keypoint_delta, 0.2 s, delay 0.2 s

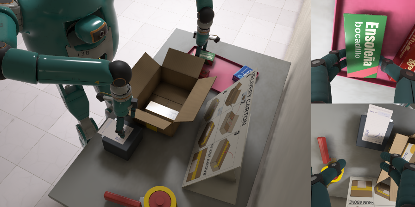R -100 781 552, 0 100 1, 21 -1 98, 69, tips 0 -44 145, 12 42 147, -12 42 147. L 219 966 1104, 0 100 1, -37 1 -93, 52, tips 0 34 145, 12 -35 146, -12 -35 146. Base. Camera 993, 0 77 63, 100 0 0

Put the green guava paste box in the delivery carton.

R500500500499500496501500505t500500500i500500500m500500500 L502456500503499512492500485t500472491i500525494m500525494 B500500500
